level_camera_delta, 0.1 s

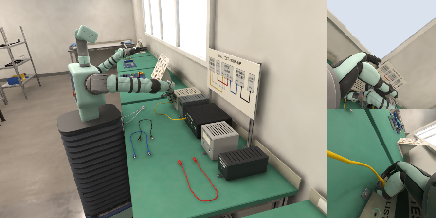R 16 666 1566, 26 96 6, -25 0 97, 0, tips 16 30 89, 15 48 91, 6 38 52. L -197 241 1670, 44 -18 -88, -90 -3 -44, 81, tips 13 10 103, 18 -89 104, 3 -89 105. Base. Camera 1553, -3 42 91, 100 7 0

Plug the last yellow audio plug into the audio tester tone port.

R508501498500501500500t501516491i504483488m500500500 L502501500500500500500 B500500500
